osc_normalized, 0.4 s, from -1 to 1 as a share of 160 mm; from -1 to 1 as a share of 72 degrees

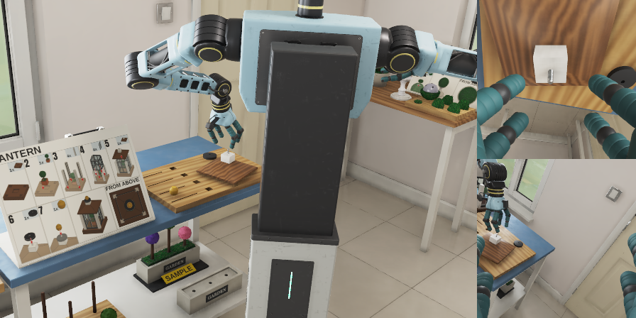R 491 -314 446, 30 95 -12, 88 -22 43, 112, tips 19 -66 131, 19 66 131, -19 66 131, -19 -66 131. L 471 199 147, 28 -15 -95, 50 86 1, 50, tips 19 33 131, 19 -33 131, -19 -33 131, -19 33 131. Base. Camera -1341 139 879, 91 1 -41, 3 -100 5

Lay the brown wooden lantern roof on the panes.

[0.000, 0.000, 0.000, 0.000, 0.000, 0.000, -1.00, 0.000, 0.000, 0.000, 0.000, 0.000, 0.000, 0.000, 0.000, 0.000, 0.000, 0.000, 0.000, 0.001, -0.014, -0.036, -0.002, -0.001, 0.002, 0.10, 0.000, 0.000, 0.000, 0.000, 0.000, 0.000, 0.000, 0.000, 0.000, 0.000, 0.000, 0.000, 0.000, 0.000, 0.000]
